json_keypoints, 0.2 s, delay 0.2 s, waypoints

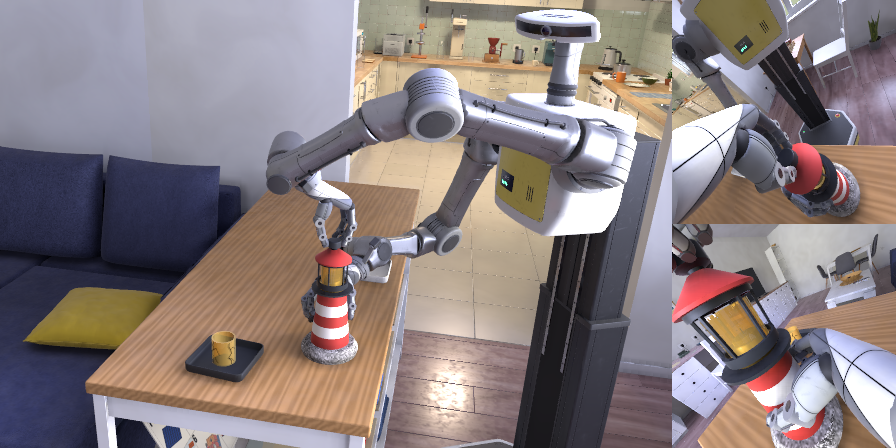R 575 -4 99, 23 85 -47, 97 -26 0, 73, tips 11 4 134, 25 92 136, 7 95 136, -11 94 131. L 575 -1 283, 0 -1 -100, 98 17 0, 23, tips 15 -30 133, 25 -70 135, 7 -69 135, -11 -65 131. Base. Camera 935 1277 829, -26 -90 -36, -97 26 4
{"right": {"points": [548.0, -106.1, 155.2, 530.1, 8.0, 98.5, 620.1, -15.8, 98.6], "thumb": [11.0, 4.1, 133.6], "index": [24.9, 92.1, 135.8], "middle": [6.8, 94.7, 135.6], "ring": [-11.3, 94.4, 131.2]}, "left": {"points": [574.6, 0.4, 403.1, 595.9, 2.6, 283.0, 553.3, -4.9, 283.1], "thumb": [15.3, -30.4, 133.5], "index": [25.0, -70.1, 135.2], "middle": [6.6, -69.5, 135.2], "ring": [-11.1, -65.3, 131.4]}, "base": [0.0, 0.0, 0.000]}

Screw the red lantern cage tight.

{"right": {"points": [547.5, -105.9, 154.8, 536.5, 6.3, 98.1, 612.1, -13.5, 98.1], "thumb": [10.1, 22.7, 133.7], "index": [24.0, 80.9, 135.3], "middle": [6.7, 88.6, 135.1], "ring": [-10.7, 90.9, 131.2]}, "left": {"points": [574.5, -0.9, 402.5, 585.4, -10.5, 282.5, 563.6, 8.3, 282.4], "thumb": [8.2, -48.0, 127.7], "index": [23.8, -59.1, 131.9], "middle": [7.2, -62.9, 133.1]}, "base": [0.7, 0.4, 0.000]}
